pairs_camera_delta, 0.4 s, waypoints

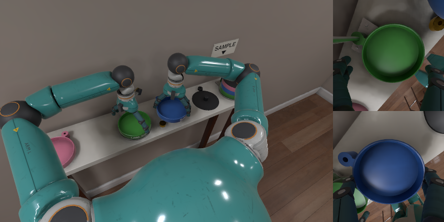R 25 -9 804, -6 66 75, 98 19 -9, 126, tips 0 -76 144, 12 75 145, -12 75 145. L -151 44 761, -5 66 75, 83 45 -34, 126, tips 0 88 137, 12 -86 139, -12 -85 139. Base. Camera 651, 6 -66 -75

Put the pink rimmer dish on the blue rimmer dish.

R: position x=-123 y=+17 z=-104 rotation rx=-0.8 ry=+12.3 rz=+13.7 grip=-7 thumb thumb_x=+0 thumb_y=+27 thumb_z=+7 index index_x=+0 index_y=-21 index_z=+6 middle middle_x=+0 middle_y=-21 middle_z=+6 | L: position x=-140 y=+39 z=-72 rotation rx=-1.5 ry=+12.0 rz=+14.0 thumb thumb_x=+0 thumb_y=+0 thumb_z=+0 index index_x=+0 index_y=-2 index_z=-1 middle middle_x=+0 middle_y=-2 middle_z=-2 | base forward=+0 left=+0 turn_left=+0.0
